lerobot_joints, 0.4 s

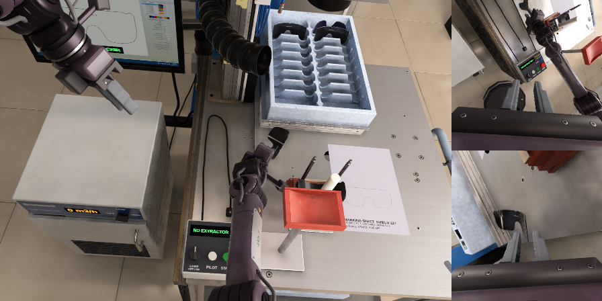R joints 28 22 -20 44 2 -29 136, 692 -425 47, 66 -30 -69, -59 36 -72, 20. L joints 115 8 -106 73 -56 40 136, 540 -108 443, -5 -46 -89, -53 -74 41, 24. Torso joints 823. Camera 166 -275 909, 53 -3 -85, 4 -100 6
{"right_j1.pos": 28.5, "right_j2.pos": 22.0, "right_j3.pos": -19.9, "right_j4.pos": 44.2, "right_j5.pos": 1.8, "right_j6.pos": -29.1, "right_j7.pos": 135.9, "right_grip.pos": 18, "left_j1.pos": 115.3, "left_j2.pos": 8.0, "left_j3.pos": -106.3, "left_j4.pos": 72.8, "left_j5.pos": -55.8, "left_j6.pos": 39.6, "left_j7.pos": 136.2, "left_grip.pos": 22, "t1.pos": 822.6}

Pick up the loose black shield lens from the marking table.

{"right_j1.pos": 36.6, "right_j2.pos": 18.6, "right_j3.pos": -21.1, "right_j4.pos": 28.4, "right_j5.pos": 2.0, "right_j6.pos": -21.5, "right_j7.pos": 134.5, "right_grip.pos": 18, "left_j1.pos": 115.4, "left_j2.pos": 8.1, "left_j3.pos": -106.2, "left_j4.pos": 73.0, "left_j5.pos": -55.9, "left_j6.pos": 39.6, "left_j7.pos": 136.2, "left_grip.pos": 22, "t1.pos": 822.6}
